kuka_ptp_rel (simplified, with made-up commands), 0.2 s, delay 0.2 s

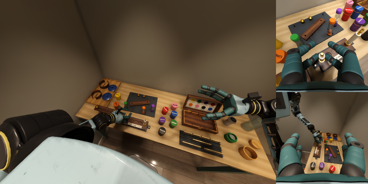R joints 33 38 -23 89 128 -89 8, 446 -113 410, -26 96 -12, 95 28 15, 112, tips 19 -66 131, 19 66 131, -19 66 131, -19 -66 131. L joints -46 36 -1 122 25 -19 89, 360 254 107, 74 -27 -62, -34 -94 0, 29, tips 19 22 131, 19 -23 131, -19 -15 128, -19 15 128. Torso joints 913. Base. Camera 120 36 748, 56 30 -78, 47 -88 0

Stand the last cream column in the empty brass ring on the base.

R: PTP_REL {A1 0.09, A2 -0.04, A3 -0.03, A4 -0.10, A5 -0.01, A6 -0.03, A7 0.02}
L: PTP_REL {A1 -2.39, A2 0.97, A3 3.18, A4 4.69, A5 0.60, A6 -2.88, A7 1.44}
L: GRIP(28.7)
L: SET_middle({middle_x 0.0, middle_y -2.9, middle_z 1.9})
L: SET_ring({ring_x 0.0, ring_y 2.5, ring_z 1.9})
